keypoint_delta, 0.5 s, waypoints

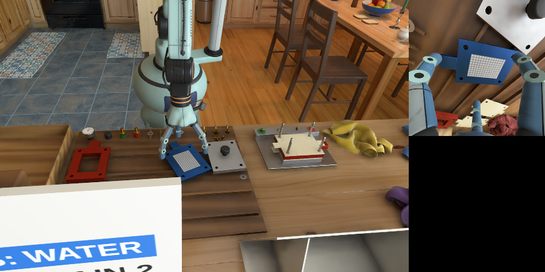R -44 609 691, 3 99 -16, 23 -16 -96, 140, tips 0 -77 147, 68 39 147, -68 39 147. Base. Camera 681, 3 63 77, 100 -5 0

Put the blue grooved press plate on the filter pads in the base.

R492494502450476528542529550t500500500i500500500m500500500 B500500500
